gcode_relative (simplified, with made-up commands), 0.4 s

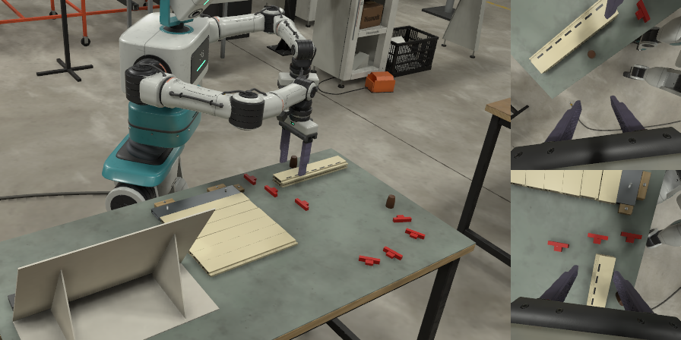R 468 -40 74, -1 -1 -100, -73 68 0, 82. L 431 189 127, -3 10 -99, -95 -32 0, 68. Base. Camera 580 -1685 1006, -12 85 -50, 98 18 8

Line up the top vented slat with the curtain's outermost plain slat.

T1 G91 G1 X-2.2 Y24.1 Z-1.6 A0.0 B0.0 C-1.8 S81.6
